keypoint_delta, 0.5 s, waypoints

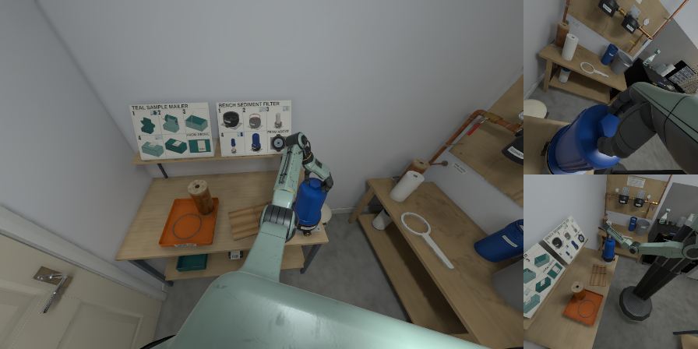R 263 648 569, 0 100 0, 95 0 -30, 54, tips 21 23 148, 27 94 150, 5 98 150, -16 100 146. Base. Head -75 46. Camera 1020, 0 72 70, 100 0 0

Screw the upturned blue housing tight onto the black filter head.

R500503499524499459476499542t502536489i500476495m501484497r500487500 B500500500 E501500
